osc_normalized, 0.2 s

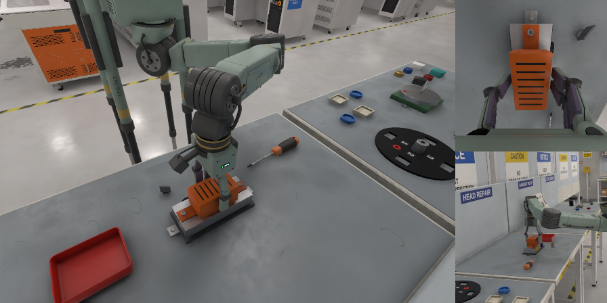R 716 -92 75, -1 0 -100, -100 1 1, 74. Base. Camera 1000 -266 499, -60 44 -67, 56 83 4

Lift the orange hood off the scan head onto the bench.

[0.000, 0.001, 0.002, 0.000, 0.000, 0.000, 0.16, 0.000, 0.000, 0.000]
